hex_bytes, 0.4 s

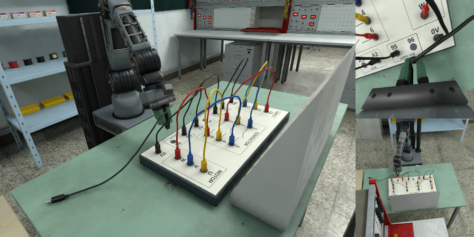R -59 331 630, 23 93 -29, -77 0 -63, 12. Base. Camera 431, -2 46 89, 100 5 0

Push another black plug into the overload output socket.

8C380C8A48DF98B64BFFE800800800
